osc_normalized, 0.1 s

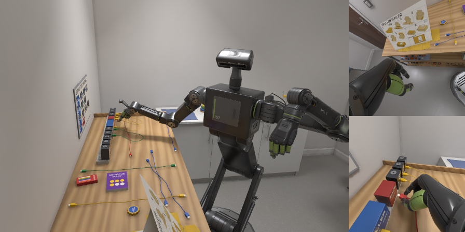R 140 -859 74, 36 -46 -81, -74 -67 6, 2, tips 17 34 124, 16 58 125, 6 45 63, -10 43 56, -22 42 51. L 377 363 336, -24 -1 -97, -97 10 23, 7, tips 15 -31 125, 16 -62 126, 6 -44 74, -10 -40 65, -22 -39 59. Base. Camera 1266 581 781, -73 -59 -35, -63 77 3

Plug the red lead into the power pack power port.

[-0.006, -0.005, -0.023, 0.000, 0.000, 0.000, 1.00, -0.009, -0.002, 0.004, 0.000, 0.000, 0.000, 0.000, 0.000, 0.000, 0.000, 0.000, 0.000, 0.000, 0.000, 0.000, 0.000, 0.000, 0.000, 0.000, 0.000, 0.000, 0.86, 0.000, 0.000, 0.000, 0.000, 0.000, 0.000, 0.000, 0.000, 0.000, 0.000, 0.000, 0.000, 0.000, 0.000, 0.000, 0.000, 0.000, 0.000]
